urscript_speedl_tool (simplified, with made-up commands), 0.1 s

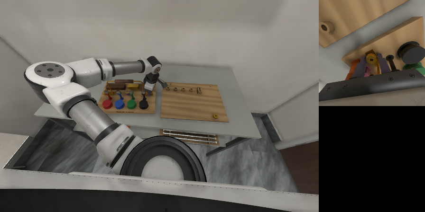R -59 534 477, -14 98 12, -30 8 -95, 35. Base. Head 4 56. Camera 598, 0 83 56, 100 0 0

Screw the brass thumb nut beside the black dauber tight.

speedl(in_tool([0.000, 0.000, 0.000, 0.00, 0.01, -1.94]), a=5)
rq_move(175)
set_base([0.000, 0.000, 0.00])
set_head([0.00, 0.00])
